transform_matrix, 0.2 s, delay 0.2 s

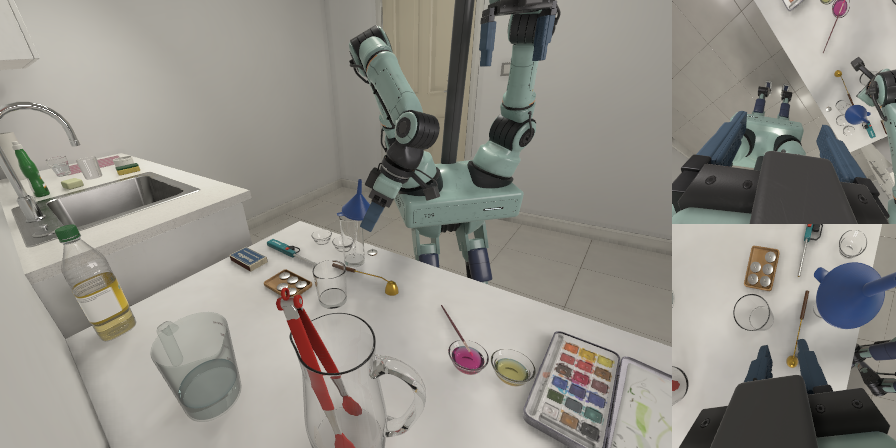R 322 -338 946, -18 -42 -89, -92 39 0, 36. L 295 -39 1252, 0 0 -100, 0 -100 0, 94. Camera 985 -413 1266, -90 -1 -43, 4 99 -10
right matrix: -0.349 -0.920 -0.180 0.322 -0.818 0.393 -0.420 -0.338 0.457 0.001 -0.889 0.946; gripper: 0.036
left matrix: 1.000 0.001 0.001 0.295 0.001 -1.000 0.000 -0.039 0.001 0.000 -1.000 1.252; gripper: 0.094

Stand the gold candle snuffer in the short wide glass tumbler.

right matrix: -0.605 -0.756 -0.249 0.315 -0.695 0.654 -0.298 -0.323 0.388 -0.008 -0.921 0.840
left matrix: 1.000 0.001 0.000 0.295 0.001 -1.000 0.000 -0.039 0.000 0.000 -1.000 1.252
